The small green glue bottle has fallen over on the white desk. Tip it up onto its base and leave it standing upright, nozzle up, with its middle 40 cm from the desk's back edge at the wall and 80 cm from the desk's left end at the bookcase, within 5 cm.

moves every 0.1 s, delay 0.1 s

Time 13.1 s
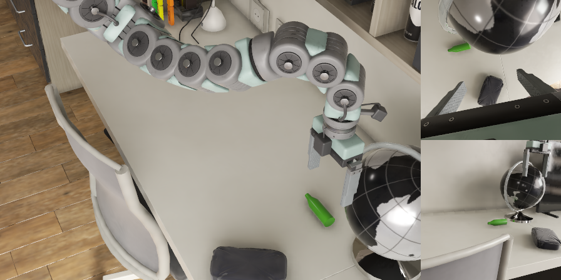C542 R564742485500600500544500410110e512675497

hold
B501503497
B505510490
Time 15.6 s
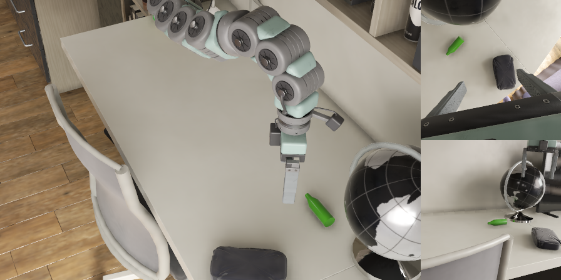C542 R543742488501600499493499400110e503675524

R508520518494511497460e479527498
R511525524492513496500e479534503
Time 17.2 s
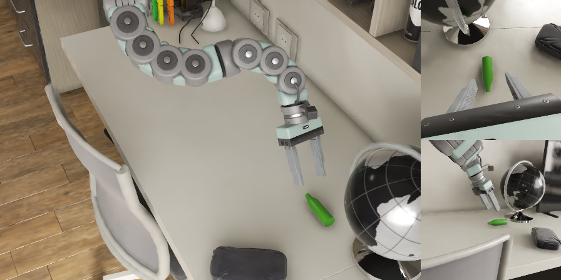C542 R564785531523584451419489442062e492720560

R504514501496509490500
R503507499497505493500
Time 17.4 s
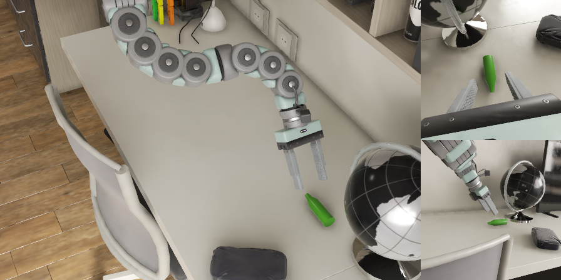C542 R566790532527579445412496452062e492725565

R502504499499502496500
hold
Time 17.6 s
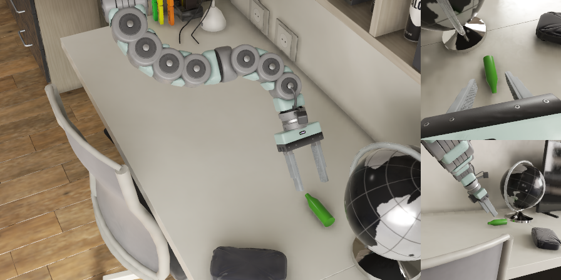C542 R566791532529577443411499455062e491727567

hold
hold
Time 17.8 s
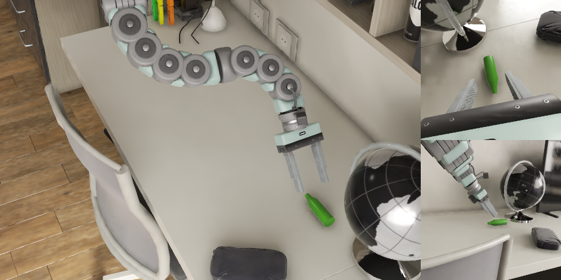C542 R567791531529577443411500455062e491728568

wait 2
R500500499
R500500499500501500500
hold
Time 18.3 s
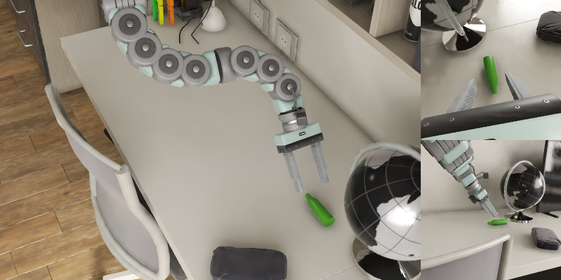C542 R567792531529577443411500455062e491728567

hold
R503508493500500500486
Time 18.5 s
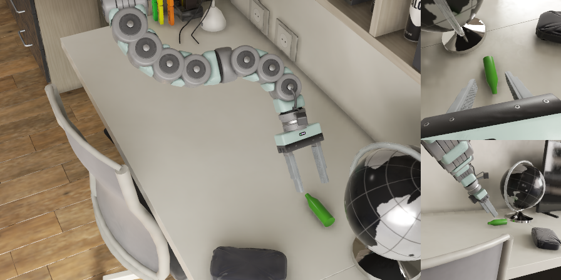C542 R567792531528577442410500456062e491728568

R507517486
R510523482
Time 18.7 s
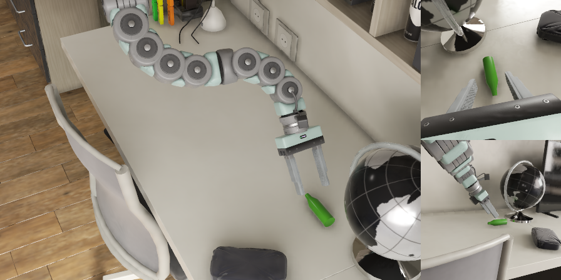C542 R567794529528577442410500456062e492728568

R511524482
R508520485
